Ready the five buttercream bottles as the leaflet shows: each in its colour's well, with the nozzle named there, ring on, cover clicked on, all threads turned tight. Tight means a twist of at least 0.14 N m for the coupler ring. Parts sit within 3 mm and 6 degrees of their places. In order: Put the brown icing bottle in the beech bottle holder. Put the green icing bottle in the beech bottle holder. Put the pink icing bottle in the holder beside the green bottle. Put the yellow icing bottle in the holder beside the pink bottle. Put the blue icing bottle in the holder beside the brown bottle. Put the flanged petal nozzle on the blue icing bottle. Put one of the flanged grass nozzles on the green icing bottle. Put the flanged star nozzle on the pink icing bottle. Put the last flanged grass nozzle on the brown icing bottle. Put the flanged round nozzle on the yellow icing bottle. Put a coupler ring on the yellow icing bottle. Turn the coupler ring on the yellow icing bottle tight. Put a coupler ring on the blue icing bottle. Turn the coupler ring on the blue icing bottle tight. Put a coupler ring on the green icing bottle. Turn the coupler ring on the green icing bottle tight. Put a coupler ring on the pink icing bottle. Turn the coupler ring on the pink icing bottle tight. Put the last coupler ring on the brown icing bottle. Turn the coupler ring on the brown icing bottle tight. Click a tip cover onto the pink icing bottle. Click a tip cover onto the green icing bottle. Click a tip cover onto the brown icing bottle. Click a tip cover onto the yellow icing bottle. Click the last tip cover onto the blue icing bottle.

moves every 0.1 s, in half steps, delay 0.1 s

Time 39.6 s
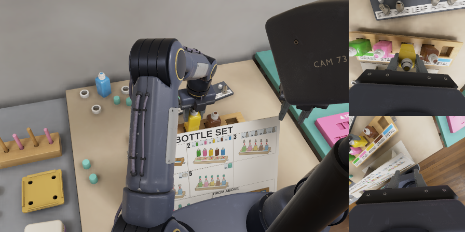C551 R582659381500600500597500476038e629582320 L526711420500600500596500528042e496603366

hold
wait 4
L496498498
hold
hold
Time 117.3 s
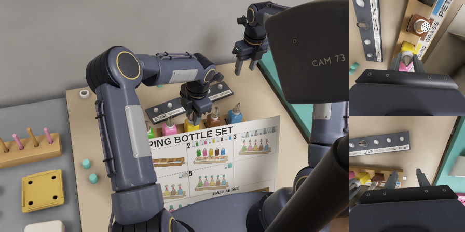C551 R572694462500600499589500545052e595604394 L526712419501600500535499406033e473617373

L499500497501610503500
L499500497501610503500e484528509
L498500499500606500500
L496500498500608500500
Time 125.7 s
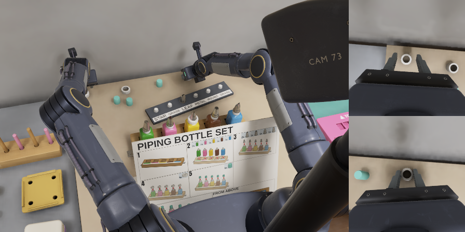C551 R525734496473579555590500544034e571639408 L423728468486586548596500528052e445644369

R514418474500512500500
R525422454500520500500 L502498496
R536424438500528500500
R546438427500534500500
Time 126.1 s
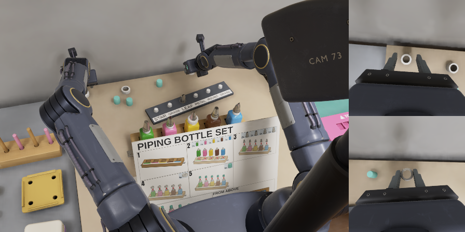C551 R529719490478579558594500535034e566619400 L423728468486587548596500528052e445644369

R553448419500538500500
R554458418499540497500
R555462416499540497500
R553464415500540500500
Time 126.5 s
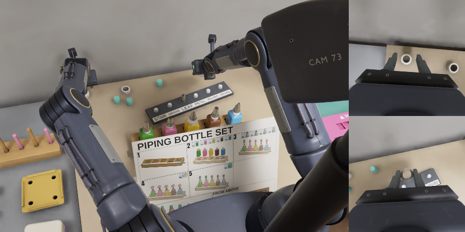C551 R539709474494579561600500509034e551604382 L423728468486587548596500528052e445644369

R555464414500542500500
R555466411500542500500
R554468413499540497500
R553468415499538497500
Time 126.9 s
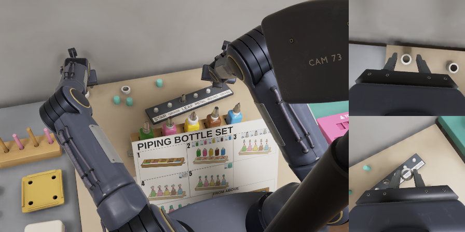C551 R551701454513579560598501478034e541598364 L423728468486586548596500528052e445644369

R549470417501538498500
R546474423500536500500e476490435
R544478426498534499500e483492443
R540484435498530499500
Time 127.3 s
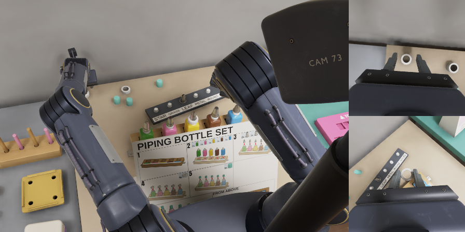C551 R561695438528579555589501454034e536595350 L423728468486586548596500528052e445644369

R529502454501520498500
R520514472501512498500
R509514487500506500500
hold
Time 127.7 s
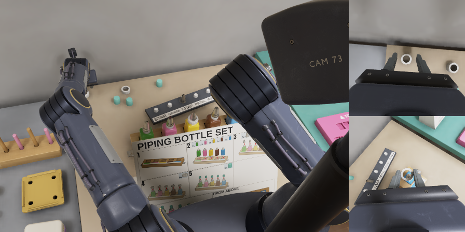C551 R565697432534578552583500445034e532597345 L423728468486586548596500528052e445644369

hold
hold
hold
R504514497498500499500
R504528497
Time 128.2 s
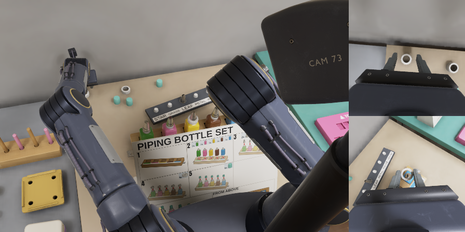C551 R565697432534579551583500444034e532597346 L423728468486586548596500528052e445644369

R504538497
R503540499
R504540497
R503532499
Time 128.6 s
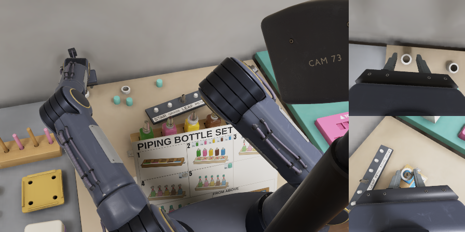C551 R565705431535579551583499444034e528603350 L423728468486586548596500528052e445644369

R501518498
R501506498
hold
hold
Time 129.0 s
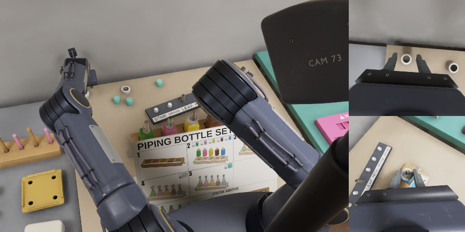C551 R565708431535579551583500444034e527605351 L423728468486586548596500528052e445644369

R503502499499500502516
hold
hold
hold
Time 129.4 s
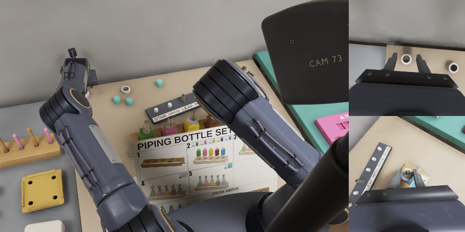C551 R565708431534579551583500444036e527604351 L423728468486586548596500528052e445644369

hold
hold
R502498496497496501500
R501500498485480508500
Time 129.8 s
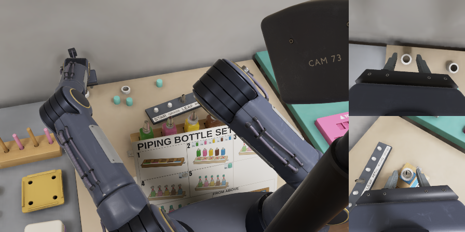C551 R565709431534579551584499445050e528604352 L423728468486586548596500528052e445644369

R501502498472460514500
R502504501464438517500
R498504499463422514500
R496500500464414508500
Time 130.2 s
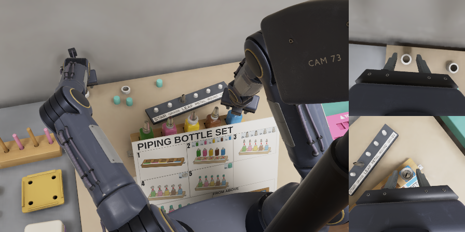C551 R564710431508592538598499482050e560588369 L423728468486586548596500528052e445644369

R498496499465408502500
R499496497469408495500e642516549
R500498496471406491500e592526540
R499502493474404486500
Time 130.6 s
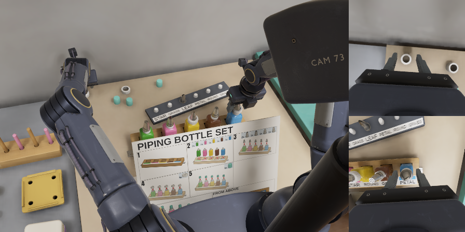C551 R564710431493598516589499546050e591589380 L423728468486586548596500528052e445644369

R502502492479404484500
R502502492483402484500
R503500495490402485500
R501500498496402491500
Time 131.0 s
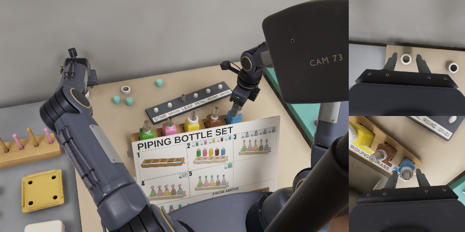C551 R564710430499600500538500592050e596594385 L423728468486586548596500528052e445644369

R501500498499402497500
R501500498500400500500
R501500498500402500500
R501500498500400500500
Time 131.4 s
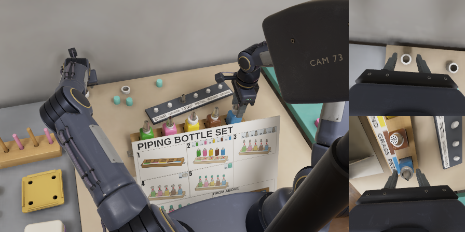C551 R564710431501600500461500592050e601597387 L423728468486586548596500528052e445644369

R501498498500402500500
R499498497500402500500
R499500497502404501500
R501500498500420500500
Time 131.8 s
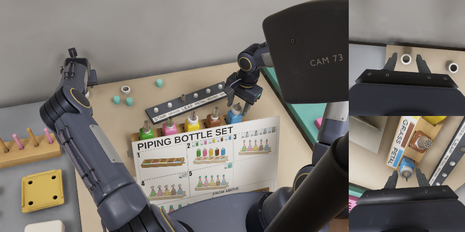C551 R564710431501600501415500553050e606600389 L423728468486586548596500528052e445644369

R501498498500440500460
R501498498500468500460
R501500498500488500460
R501500498
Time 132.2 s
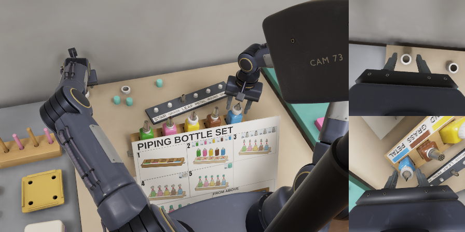C551 R564710431501600500404500527046e608601389 L423728468486586548596500528052e445644369

hold
R501498498500500500461
hold
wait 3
R501498498502548501500
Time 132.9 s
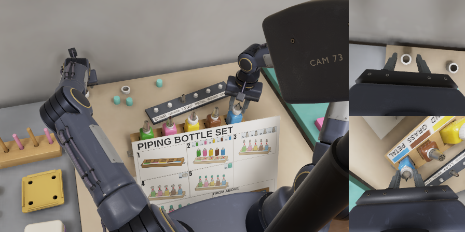C551 R564710431501600500404501527034e608601389 L423728468486586548596500528052e445644369

R502498496502594501500
R500498496500616500500
R500498496500614500500
R500498496500614500500
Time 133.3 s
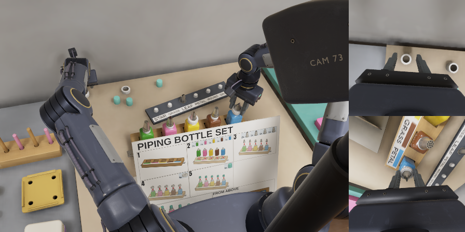C551 R565710430501600500438500578034e603598388 L423728468486586548596500528052e445644369

R502498496500618500500
R502498496500616500500
R499498497500616500500
R499498497500618500500
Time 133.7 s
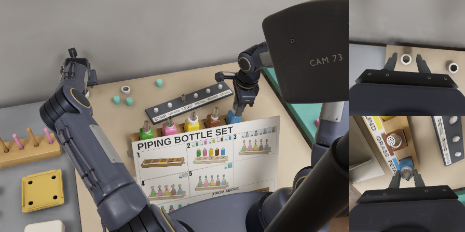C551 R565710430500600500516500599034e596595386 L423728468486586548596500528052e445644369

R499498497500616500500
R499498497500618500500
R499498497500616500500
R499498497500616500500
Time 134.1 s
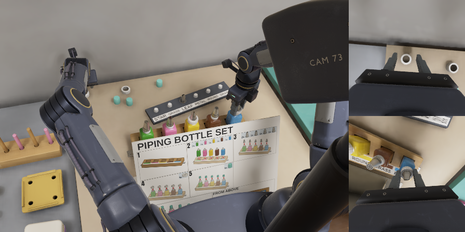C551 R564711430501600500584500554034e589593384 L423728468486586548596500528052e445644369

R499498497500616500500
R499498497499618502500
R499498497499616502500
R498498499500616500500
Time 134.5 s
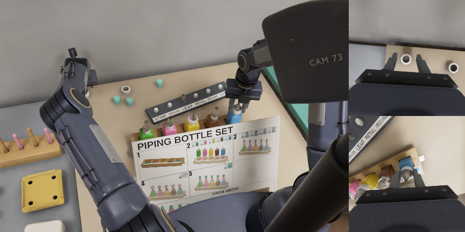C551 R564711430500600500596500474034e581592382 L423728468486586548596500528052e445644369

R500500500500616500500
R500500500500614500500
R501498498500614500500
R501498498500616500500
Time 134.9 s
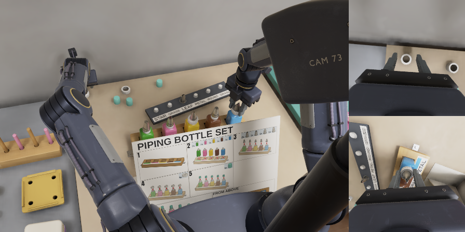C551 R564711430499600500546500411034e572592380 L423728468486586548596500528052e445644369

R501500498500618500500
R501500498500616500500
R501498498500616500500
R503498499500618500500
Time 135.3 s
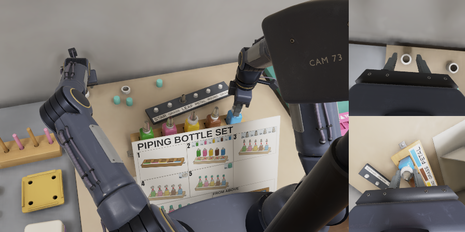C551 R564711430500600501455501411034e562594377 L423728468486586548596500528052e445644369

R503498499497608501510
R501498498499570502500
R501498498500528500500
R501498498500504500500
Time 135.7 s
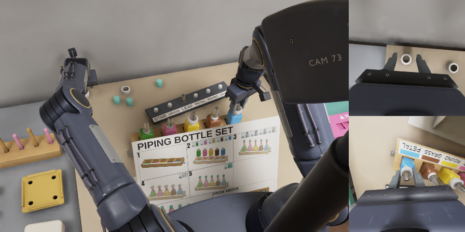C551 R564711431500600501417500445034e555596376 L423728468486586548596500528052e445644369

hold
R501500498
R501500498500492500500
R502500496500454500500
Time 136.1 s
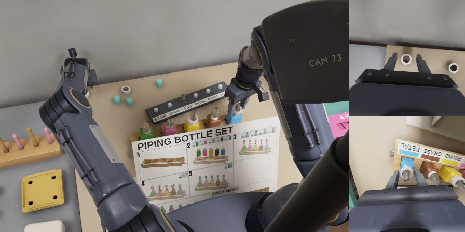C551 R564711431500600500417500445044e555596376 L423728468486586548596500528052e445644369

R503498499500410500500
R504498497500386500500
R501498498500382500500
R501500498500382500500
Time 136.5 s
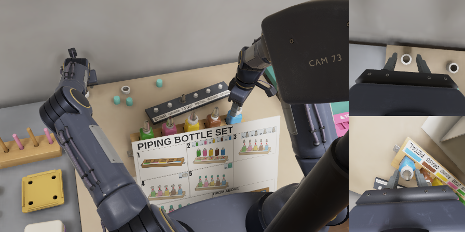C551 R564711430500600500464500407044e564593378 L423728468486586548596500528052e445644369

R501498498500384500500
R501498498500384500500
R502498496499384502500
R501500498499382502500
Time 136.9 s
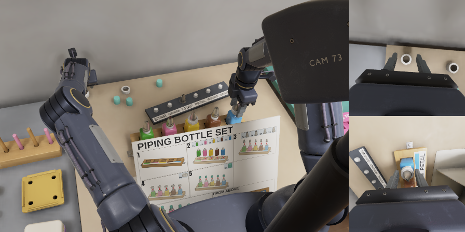C551 R564711430500600500545500411044e574592381 L423728468486586548596500528052e445644369

R501498498500382500500
R501498498500384500500
R502498496500384500500
R502500496500384500500
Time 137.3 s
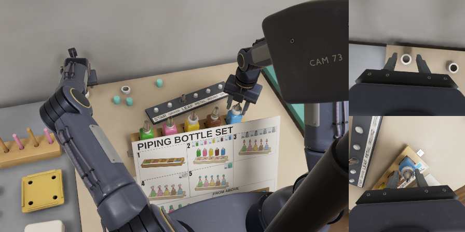C551 R564711430500600499597500475044e583592383 L423728468486586548596500528052e445644369

R502500496500386500500
R501498498500386500500
R501498498500386500500
R501500498500386500500
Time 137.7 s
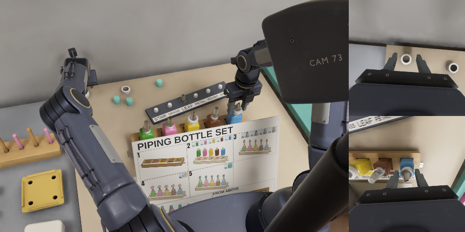C551 R564711430501600500584500554044e591594385 L423728468486586548596500528052e445644369

R501500498500384500500
R501498498500384500500
R501498498500384500500
R501498498500384500500
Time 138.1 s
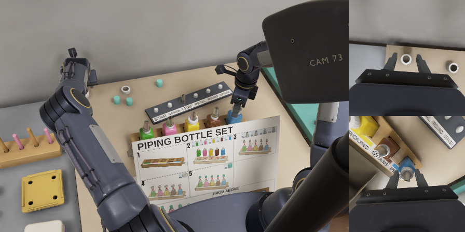C551 R564711430501600500516500599044e598596387 L423728468486586548596500528052e445644369

R501500498500384500500
R501500498500384500500
R501500498500382500500
R502498496500384500500
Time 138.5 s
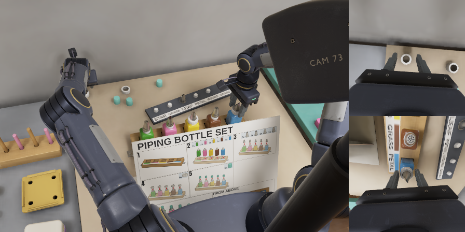C551 R564711430501600500438500578044e604599389 L423728468486586548596500528052e445644369

R499498497499392502500
R501498498500430500500
R500500500500474500500
hold
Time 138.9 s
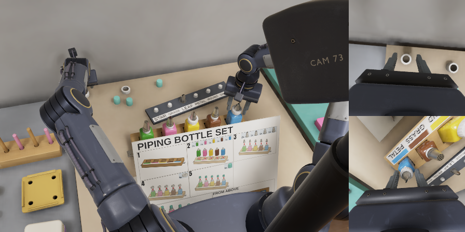C551 R564711430501600500404500528044e608601390 L423728468486586548596500528052e445644369

R499498497500500500460
R501498498502500501460
R501498498502500501460
R501498498500502500500
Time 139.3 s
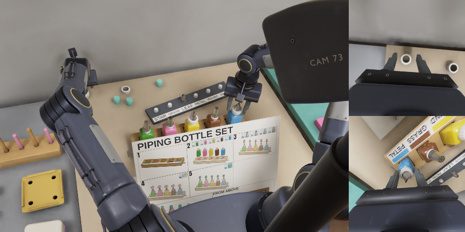C551 R564711430500600501404500527034e609601389 L423728468486586548596500528052e445644369

R501498498500502500466
hold
hold
hold
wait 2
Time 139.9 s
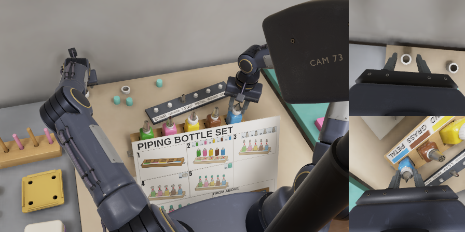C551 R564711430500600501404500527034e609601389 L423728468486586548596500528052e445644369

R499498497500546500500
R499498497500592500500
R499498497500616500500
R501498498500614500500
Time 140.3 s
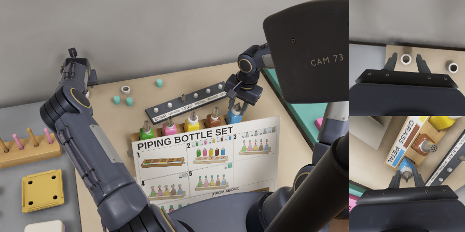C551 R564711430500600501430500571034e605599388 L423728468486586548596500528052e445644369

R501498498500618500500
R501498498500616500500
R501498498500616500500
R501498498500616500500
